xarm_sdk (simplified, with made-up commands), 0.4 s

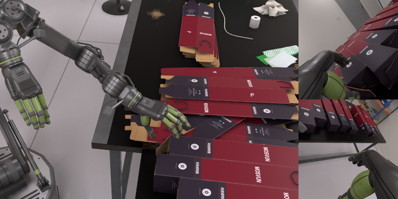R 489 77 1054, 0 0 -100, 100 0 0, 96, tips 15 -12 123, 21 106 124, 4 106 125, -13 107 122, -28 104 102. L 668 406 891, 40 20 -90, -80 -41 -44, 73, tips 15 -8 124, 21 -96 125, 4 -96 125, -15 -127 112, -33 -115 95. Camera 1267 -191 1768, -57 50 -65, 64 77 4
right.set_servo_cartesian([489.5, 77.2, 1054.5, -179.9, 0.1, 89.9])
right.set_gripper_position(850)
right.move_thumb(14.9, -12.0, 123.1)
right.move_index(21.1, 105.6, 124.2)
right.move_middle(3.9, 106.3, 125.3)
right.move_ring(-12.6, 106.7, 121.6)
right.move_little(-28.2, 104.3, 102.2)
left.set_servo_cartesian([667.9, 406.4, 891.2, -153.7, -0.4, -62.7])
left.set_gripper_position(648)
left.move_thumb(14.9, -7.7, 124.0)
left.move_index(21.3, -95.8, 125.3)
left.move_middle(4.3, -96.0, 125.3)
left.move_ring(-15.1, -127.2, 112.2)
left.move_little(-32.7, -114.7, 94.5)

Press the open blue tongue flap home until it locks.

right.set_servo_cartesian([489.2, 77.3, 1054.1, -179.9, 0.1, 90.0])
left.set_servo_cartesian([668.2, 409.2, 891.0, -154.3, -0.2, -64.5])
left.set_gripper_position(653)
left.move_thumb(14.7, -7.6, 124.0)
left.move_index(21.2, -95.8, 125.4)
left.move_middle(4.2, -96.4, 125.6)
left.move_ring(-15.0, -127.4, 112.1)
left.move_little(-33.3, -115.2, 94.0)
